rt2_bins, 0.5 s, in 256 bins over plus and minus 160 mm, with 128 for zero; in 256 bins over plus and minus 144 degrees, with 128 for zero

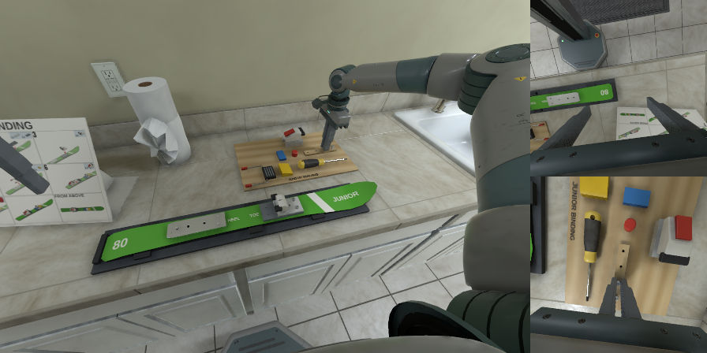R 698 -406 38, 0 0 -100, 100 0 0, 10. L 438 374 274, 0 0 -100, 0 100 0, 128. Base. Head -14 46. Camera 133 -18 525, 67 -16 -72, -23 -97 0

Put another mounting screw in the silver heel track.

0 120 144 163 128 128 128 255 128 128 128 128 128 128 0 128 128 128 128 128
